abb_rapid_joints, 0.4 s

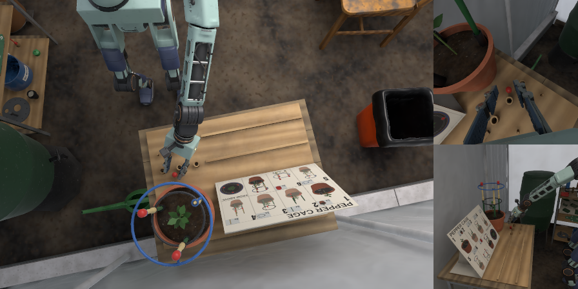R joints -66 67 -49 99 38 16 39, 606 178 92, 51 -28 -81, -47 -88 1, 43. Torso joints 406. Base. Camera 688 327 1097, -17 0 -99, 3 100 0
MoveAbsJ [-66.0,67.3,-49.0,98.8,37.9,15.9,38.6], vmax, fine, tool0;
g_MoveTo 42.6;
Set_torso [406.2];
Set_base [0.0,0.0,0.0];

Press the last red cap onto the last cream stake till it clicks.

MoveAbsJ [-65.5,68.9,-48.1,97.6,36.8,15.6,41.3], vmax, fine, tool0;
